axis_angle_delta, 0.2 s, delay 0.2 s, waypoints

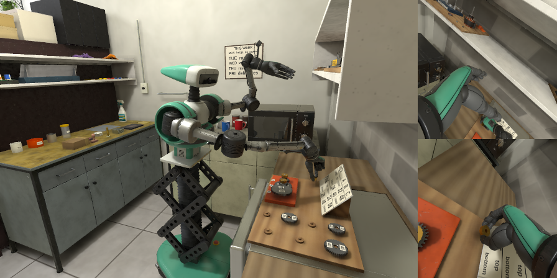R 646 45 904, 19 -1 -98, 16 99 2, 20, tips 14 28 124, 24 63 126, 6 64 124, -10 40 61, -21 39 55. L 470 211 1399, 73 -55 -41, -59 -81 4, 96, tips 15 12 123, 21 -106 124, 4 -106 125, -13 -107 122, -28 -104 102. Base. Camera 593 -1079 1409, -39 88 -28, 92 40 -3

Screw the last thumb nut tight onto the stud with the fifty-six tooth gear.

right position: -2.5 -3.8 0.7; rotation: 0.52 0.27 -0.81 0.9; gripper: 0.5; thumb: 0.3 2.1 -0.7; index: -0.2 -1.4 -0.5; middle: 0.0 -0.8 -0.3; ring: 0.0 0.0 -0.2; little: 0.0 0.0 -0.1
left position: 0.0 0.0 0.0; rotation: 0.95 -0.29 0.12 0.3
base: 0.0 0.0 0.0
